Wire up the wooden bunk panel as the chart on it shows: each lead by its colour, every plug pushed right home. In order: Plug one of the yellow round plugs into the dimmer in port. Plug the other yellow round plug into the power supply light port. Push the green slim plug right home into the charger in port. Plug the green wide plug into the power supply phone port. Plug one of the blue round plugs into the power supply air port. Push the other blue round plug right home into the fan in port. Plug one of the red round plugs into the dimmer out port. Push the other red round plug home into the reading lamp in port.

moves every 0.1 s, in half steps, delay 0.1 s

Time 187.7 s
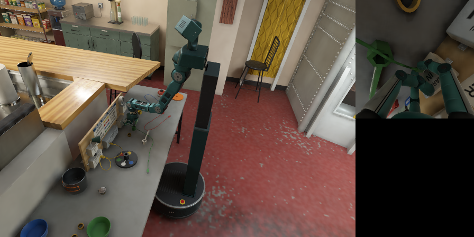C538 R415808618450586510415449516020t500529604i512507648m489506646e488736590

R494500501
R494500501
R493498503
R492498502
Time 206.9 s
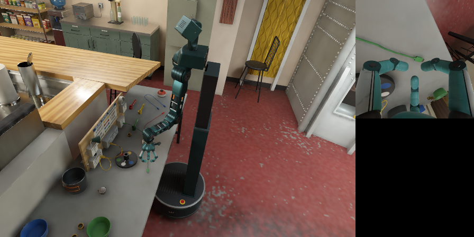C538 R473803512504591460509459409030t500477636i520512636m480512637e515743570

hold
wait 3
Rt500507507
hold
Rt500514499
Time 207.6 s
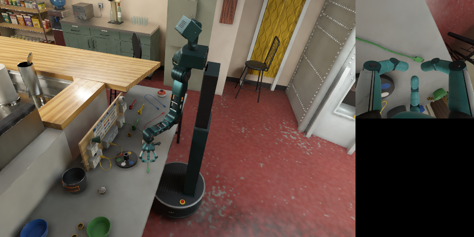C538 R473803512504591459509459409030t500477638i520512636m480512637e515743570

Rt500520490
Rt500520489
Rt500518488
Rt500517486
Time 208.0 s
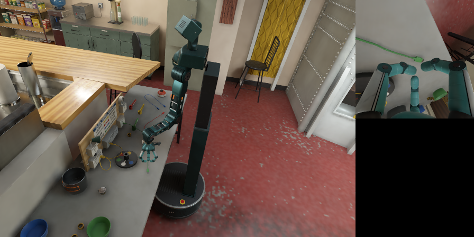C538 R473803512504591459509459409016t500498634i520512636m480512637e515743570

Rt500516485
Rt500514486
Rt500513487
Rt500511488
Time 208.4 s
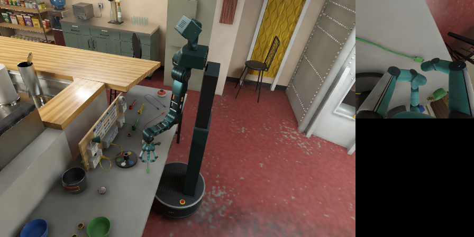C538 R473803512504591459509459409025t500516619i520512636m480512637e515743570

hold
Rt500504496
hold
hold
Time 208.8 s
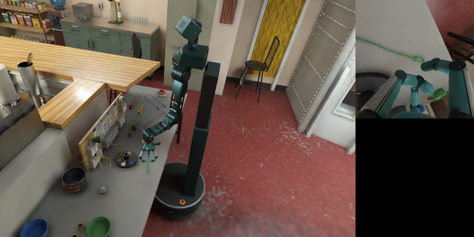C538 R473803512504591459509459409034t500529606i520512636m480512637e515743570

Rt500500501
hold
hold
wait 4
R499510497
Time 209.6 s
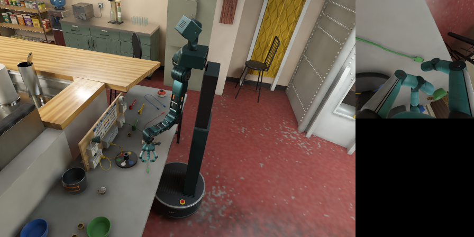C538 R473803512504591459509459409034t500529607i520512636m480512637e515743570

R499522494500498500500
R498538492
R498548489500498500500
R498550489500498500500
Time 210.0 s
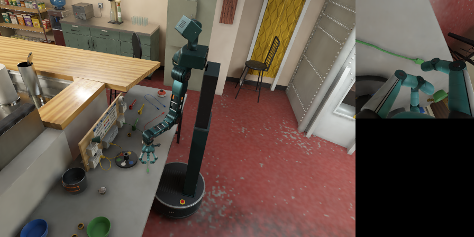C538 R473808511504591459510459409034t500529607i520512636m480512637e514743569

R498542492500498500500
R499532494
R501524496
R501516496
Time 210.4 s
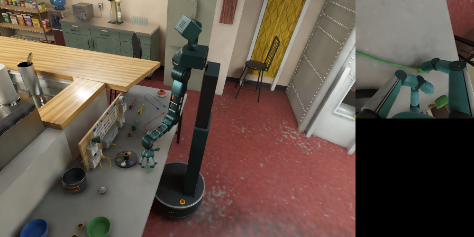C538 R473817509505591460511459409034t500529607i520512636m480512637e512743566

R501510498
R500506500
hold
hold
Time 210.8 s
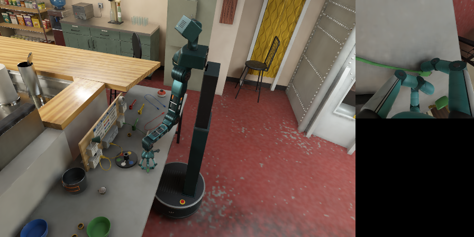C538 R473819508505591459511459409034t500529607i520512636m480512636e512742566

hold
hold
R502504501
R503504502
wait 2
Rt500475524i497498501m503498501
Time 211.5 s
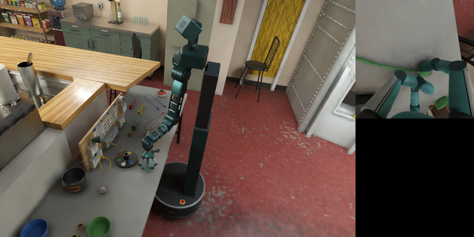C538 R473819508505591459511459409034t500529607i520512635m480512635e512742566

Rt500466530
Rt500470525
R503506502t500486511i496498501m504498501
R503510507t500493508i496498500m504498500
